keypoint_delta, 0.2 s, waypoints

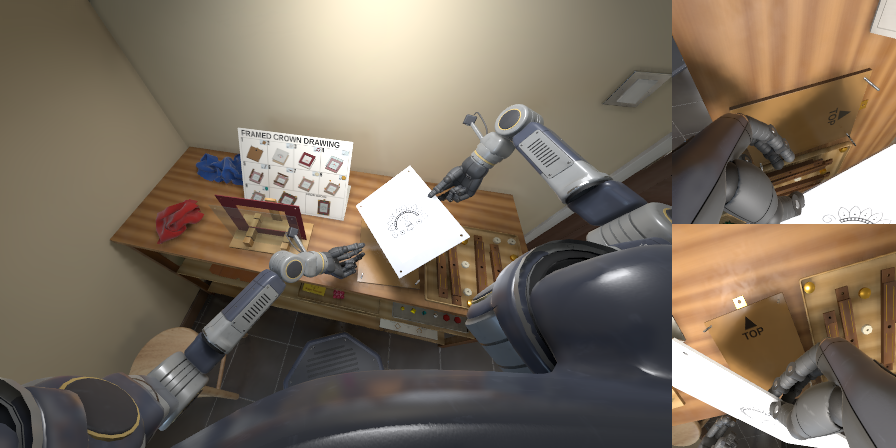R 275 494 412, -82 46 -35, 43 89 18, 0, tips 15 39 124, 24 51 125, 6 52 125, -10 43 56, -22 42 50. L 71 610 298, 92 -3 39, -3 -100 -1, 32, tips 15 -23 124, 24 -70 125, 7 -70 125, -10 -40 66, -21 -39 60. Base. Head -13 57. Camera 1555, 0 84 54, 100 0 0

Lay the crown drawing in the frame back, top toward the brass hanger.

R500500500500500500500500500t505536479i494480490m498483490r500500500l500500500 L519500503500507503496507504t500500500i500500500m500500500r500500500l501500500 B500500500 E500500
